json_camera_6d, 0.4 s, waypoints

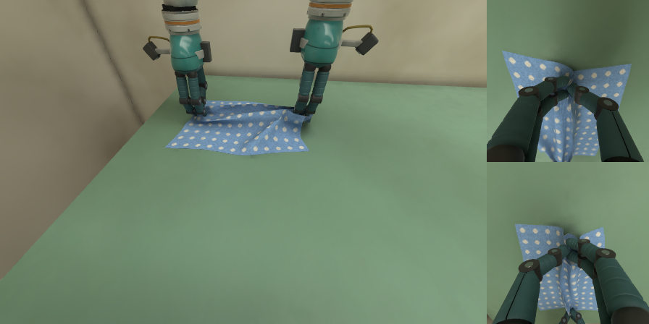R 126 -116 370, 0 70 72, -14 71 -69, 0, tips 0 -6 146, 12 5 147, -12 5 147. L -102 -125 411, 0 70 72, 15 -71 69, 0, tips 0 7 146, 12 -6 147, -12 -5 147. Base. Head 7 46. Camera 242, 0 -70 -72
{"right": {"position": [0.126, -0.116, 0.370], "rotation": [0.990, 0.098, -0.098, -0.138, 0.711, -0.690], "gripper": 0.000, "thumb": [0.000, -0.006, 0.146], "index": [0.012, 0.005, 0.147], "middle": [-0.012, 0.005, 0.147]}, "left": {"position": [-0.102, -0.125, 0.411], "rotation": [-0.989, -0.105, 0.105, 0.148, -0.709, 0.690], "gripper": 0.000, "thumb": [0.000, 0.007, 0.146], "index": [0.012, -0.006, 0.147], "middle": [-0.012, -0.005, 0.147]}, "base": [0.000, 0.000, 0.000], "head": [0.121, 0.798]}

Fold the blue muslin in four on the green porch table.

{"right": {"position": [0.126, -0.119, 0.366], "rotation": [0.990, 0.098, -0.098, -0.138, 0.710, -0.691], "gripper": 0.000, "thumb": [0.000, 0.013, 0.134], "index": [0.012, -0.010, 0.139], "middle": [-0.012, -0.011, 0.139]}, "left": {"position": [-0.105, -0.139, 0.396], "rotation": [-0.989, -0.104, 0.105, 0.148, -0.708, 0.690], "gripper": 0.000, "thumb": [0.000, -0.007, 0.139], "index": [0.012, 0.003, 0.142], "middle": [-0.012, 0.005, 0.142]}, "base": [0.000, 0.000, 0.000], "head": [0.121, 0.798]}
